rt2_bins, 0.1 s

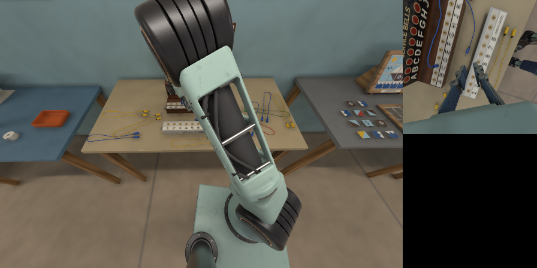R 493 281 171, 14 -16 -98, -76 -65 0, 22. Base. Camera -10 144 687, 54 7 -84, 13 -99 0

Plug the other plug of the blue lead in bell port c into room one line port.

0 133 123 128 146 140 113 215 128 128 128
